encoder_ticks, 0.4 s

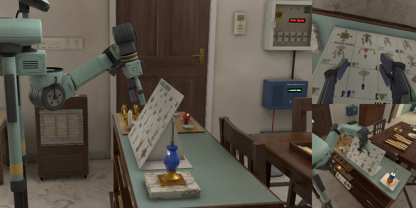R joints -30 110 58 121 70 107 81, 554 -200 229, 25 1 -97, -4 100 0, 72. Torso joints 618. Base. Camera 205 -1595 515, 28 94 -21, 96 -28 2
1704,3302,2712,3419,2849,3267,2969,72,618,0,0,2048

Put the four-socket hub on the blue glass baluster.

1466,3290,2689,3449,2787,3250,3068,72,618,0,0,2048
